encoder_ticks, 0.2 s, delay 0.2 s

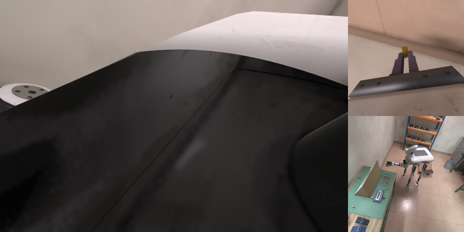R joints -5 110 125 123 127 39 48, 568 -359 311, 24 -40 -88, 16 92 -37, 13. Torso joints 153. Base. Head -52 52. Camera 217 -59 938, 38 -49 -78, -78 -62 0
1990,3299,3465,3451,3492,2494,2597,13,153,0,0,2048,1460,2636

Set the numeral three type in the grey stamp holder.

1949,3356,3414,3515,3419,2529,2814,8,153,0,0,2048,1460,2636
